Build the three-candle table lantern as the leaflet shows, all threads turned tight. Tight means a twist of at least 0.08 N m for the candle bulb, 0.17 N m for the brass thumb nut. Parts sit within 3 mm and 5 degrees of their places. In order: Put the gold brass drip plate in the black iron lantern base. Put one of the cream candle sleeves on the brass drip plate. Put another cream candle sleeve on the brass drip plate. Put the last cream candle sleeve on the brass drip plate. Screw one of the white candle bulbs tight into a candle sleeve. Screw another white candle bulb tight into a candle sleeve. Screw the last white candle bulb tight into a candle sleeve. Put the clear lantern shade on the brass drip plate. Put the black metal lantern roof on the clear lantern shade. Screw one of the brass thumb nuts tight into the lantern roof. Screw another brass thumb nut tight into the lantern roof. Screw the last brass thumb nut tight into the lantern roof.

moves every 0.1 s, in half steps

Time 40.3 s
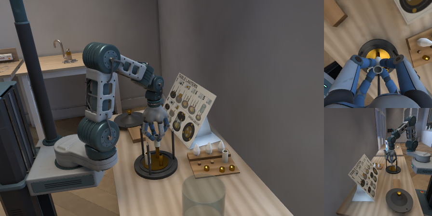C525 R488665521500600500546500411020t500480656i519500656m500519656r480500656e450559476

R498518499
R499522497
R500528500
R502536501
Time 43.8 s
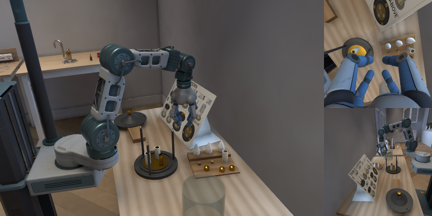C525 R523644517499600500563501422039t500471658i529500657m500529657r471500657e464563480

R608528486501482498500e581544523
R608530486501482498500
R606532486501482498500
R607536490499484497500
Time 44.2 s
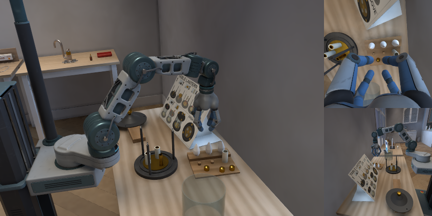C525 R546650514499600500572501431039t500471658i529500657m500529657r471500657e481573485

R599548489499484497500
R585564490501486498500
R563578492501490498500
R540582496499494497500
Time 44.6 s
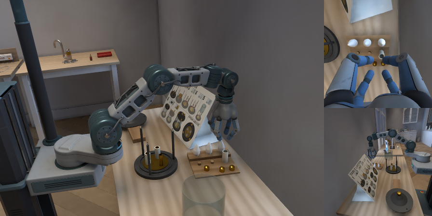C525 R563662512499600500579501438039t500471658i529500657m500529657r471500657e496586490

R520566499
R506544500
R500522500
hold
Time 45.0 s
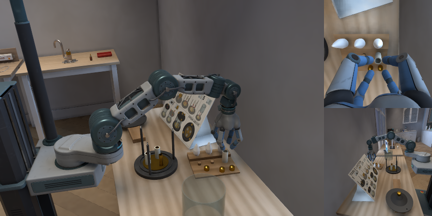C525 R566672511500600499579500439039t500471658i529500657m500529657r471500657e499591491

hold
R500500500
R500504500
R499514502
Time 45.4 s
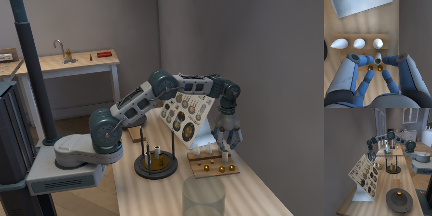C525 R566673512500600499579500439039t500471658i529500657m500529657r471500657e499591491

R499526502
R500536500e505518498
R500540500e507520498
R500536500e503518497
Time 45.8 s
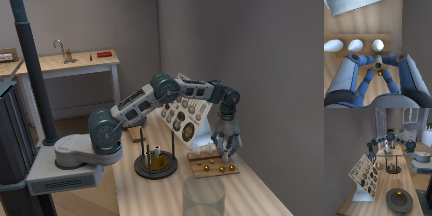C525 R566681512500600499579500439039t500471658i529500657m500529657r471500657e500594491

R499528502e504514500
R500516500e504506501
hold
hold
hold
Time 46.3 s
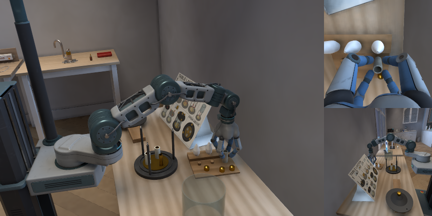C525 R566683512500600499579500439039t500471658i529500657m500529657r471500657e501595491

Rt500505500i496500500m500495500r504500500
hold
Rt500505500
Rt500504500i496500500m500495500r504500500
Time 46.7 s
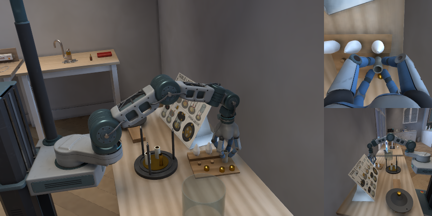C525 R566683512500600499579500439029t500476658i525500657m500524657r475500657e501595491

Rt500503500r504500500
Ri496500500
Rt500503499i497500499m500496499r503500499
Rt500501500i498500500m500499500r501500500
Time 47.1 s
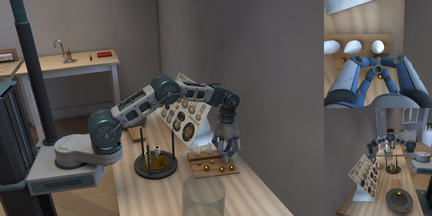C525 R566683512500600499579500439023t500479657i522500657m500521657r478500657e501595491

Rt500504499i496500499m500495498r504500499
Rt500507497i492500496m500490495r509500496
R500498500i491500496m500489495r510500496
R500484500t500504498i495500498m500493497r506500497
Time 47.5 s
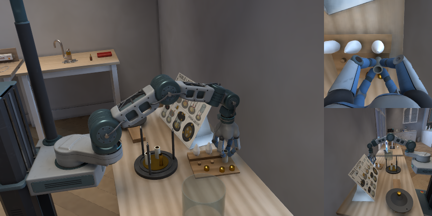C525 R566683512500600499579500439020t500480657i520500656m500520657r480500656e501595491

R500466500i498500499m500495498r504500498
R500438500t500502499m500496499r503500499
R496416500i499500499r502500499
R483402500500498500500i498500499
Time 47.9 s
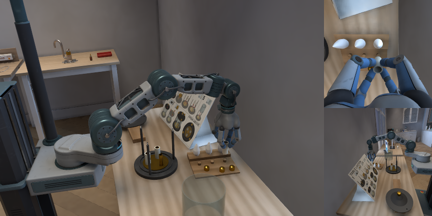C525 R565669512500600500579500439021t500480657i521500656m500520657r479500657e498590490

R465400497500496500500
R440414494500494500500r503500499
R417432493499494502500e429438468
R402454492501494503500
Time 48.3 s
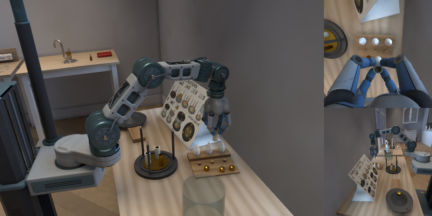C525 R551652511501600500582499443021t500480657i521500656m500520657r479500657e487577486

R394470491501492503500
R390480491499492502500
R387482492499492502500
R390482491499492502500
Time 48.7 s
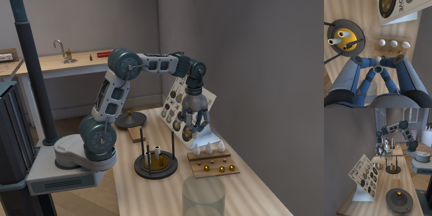C525 R528647509501600500585499447021t500480657i521500656m500520657r479500657e468565478

R390482491501492503500
R390486491501492503500
R390494491499492502500
R396518492499492502500
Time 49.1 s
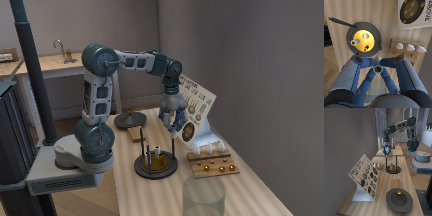C525 R505645507501600500588499453021t500480657i521500656m500520657r479500657e450559469

R406544493501492503500
R433568495
R460576497499498502500
R483564500
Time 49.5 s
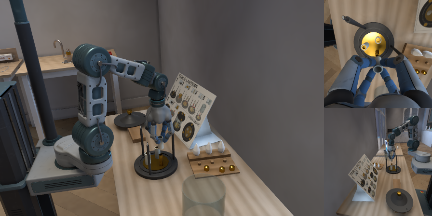C525 R493659506500600499589499455021t500480657i521500656m500520657r479500657e444558466

R494542500
R498520499
hold
R500500500
R500500500
R500502500t500502499i499500500m500495498
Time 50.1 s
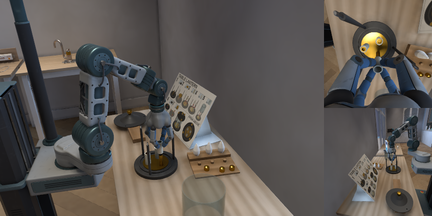C525 R492663506500600500589500455021t500480657i521500656m500520657r479500657e446558467

R499508502498500499500
R499514502
R499516502498500499500i498500499
R500516500
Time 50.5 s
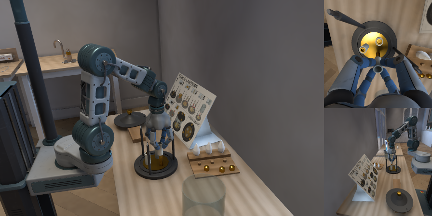C525 R492666506501600498589499455021t500480657i521500657m500520657r479500657e447559469

R500520500
R500528500
R500536500e515512510
R500542500
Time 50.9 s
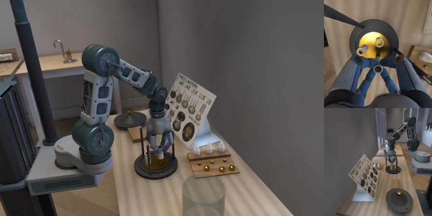C525 R492672507501600498589499455021t500480657i521500656m500520657r479500657e450560471

R499542497
R500540500
R500530500
R500516500
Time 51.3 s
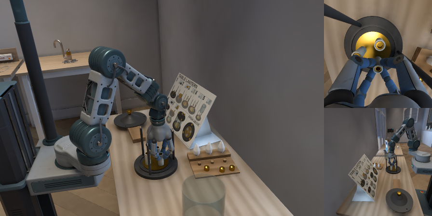C525 R492680506501600498589499455021t500480657i521500656m500520657r479500657e454562475

R500506500m501495497
Rm501495497
Rt500503499m501495497r504500498
R500500500i497500499m501494497r505500498
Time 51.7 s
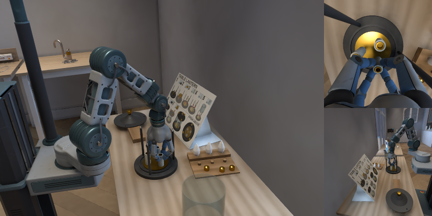C525 R492681506501600498589499455021t500480657i521500656m500520657r480500657e455563475

Rm501495498r504500498
Rt500501500i499500500m500498500r501500500
Rt500499500i501500500m500501500r499500500
Rt500496500i504500500m500503500r496500500
